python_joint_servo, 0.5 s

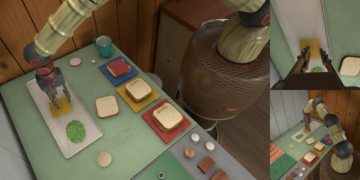R joints 82 58 12 61 0 48 73, 133 -751 43, 0 0 -100, -41 91 0, 36. Torso joints 298. Base. Camera 616 -441 759, -59 2 -80, 4 100 0
arm.servo_j([1.435, 1.008, 0.212, 1.072, 0.000, 0.840, 1.281])
arm.gripper.move(0.036)
torso.move(0.298)
base.move(0.000, 0.000, 0.000)

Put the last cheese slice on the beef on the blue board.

arm.servo_j([1.435, 1.033, 0.219, 1.059, 0.000, 0.820, 1.282])
